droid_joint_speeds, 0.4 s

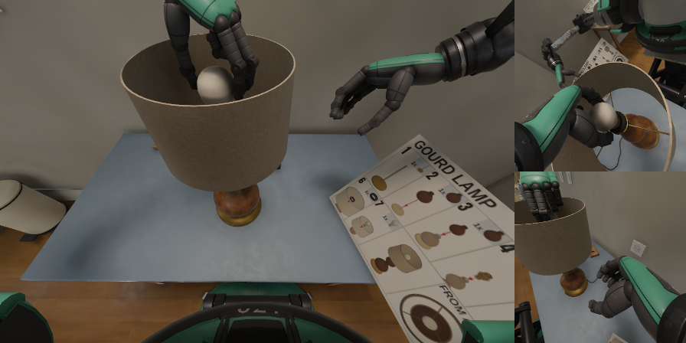R joints 96 80 -75 116 126 -62 9, 418 -177 347, -34 47 -81, 82 57 -1, 47, tips 15 16 124, 21 78 125, 4 78 125, -13 78 122, -27 80 110. L joints 120 45 -86 98 137 -82 -49, 409 65 417, 0 0 -100, 32 95 0, 63, tips 15 -8 124, 23 -88 126, 7 -85 125, -10 -40 66, -21 -39 59. Torso joints 228. Base. Head 0 45. Camera 142 0 550, 60 0 -80, 0 -100 0

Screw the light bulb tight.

[0.00, 0.00, 0.00, 0.00, 0.00, 0.00, 0.00, 0.51, 0.000, 0.000, 0.000, 0.000, 0.000, 0.000, 0.000, 0.000, 0.000, 0.000, 0.000, 0.000, 0.000, 0.000, 0.000, 0.47, 0.38, -0.30, 0.72, -0.78, 0.71, 2.00, 0.36, 0.000, 0.000, 0.000, 0.000, 0.002, 0.000, 0.000, 0.000, 0.000, 0.000, 0.000, 0.000, 0.000, 0.000, 0.000, 0.000, 0.000, 0.000, 0.000, 0.00, 0.00]
